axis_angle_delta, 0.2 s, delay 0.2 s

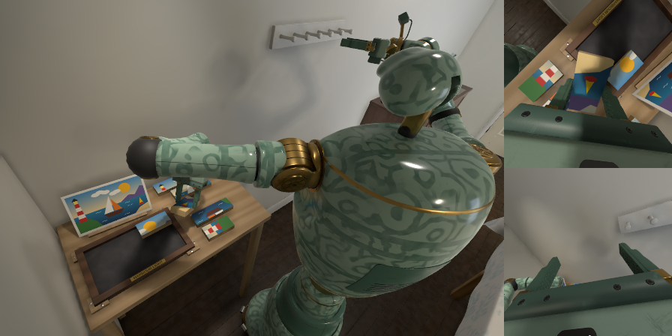R 441 -1 627, 54 84 -7, 82 -55 -16, 110. L 221 507 119, -38 17 -91, 42 91 -1, 54. Camera -378 422 827, 73 -16 -66, -11 -99 11

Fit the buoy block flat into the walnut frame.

right position: 0.0 0.0 0.0
left position: -4.2 2.5 -1.9; rotation: -0.05 -0.35 0.94 33.3; gripper: 4.4
